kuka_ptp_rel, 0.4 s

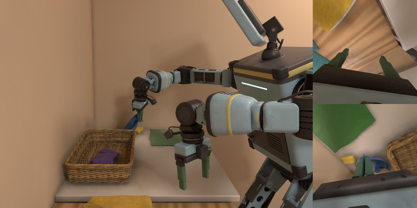R joints 109 56 -94 84 -102 91 -119, 537 -443 934, -3 -22 -97, 54 81 -21, 4. L joints 115 44 -100 98 -88 89 -10, 496 255 945, -8 9 -99, -89 -45 3, 92. Torso joints 449. Base. Camera 790 909 1337, -24 -94 -22, -97 24 3

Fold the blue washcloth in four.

R: PTP_REL {A1 6.12, A2 -2.51, A3 2.96, A4 9.07, A5 2.71, A6 11.39, A7 16.27}
R: GRIP(0.0)
L: PTP_REL {A1 0.47, A2 -0.80, A3 -0.83, A4 -3.63, A5 3.96, A6 3.32, A7 20.48}
L: GRIP(99.5)
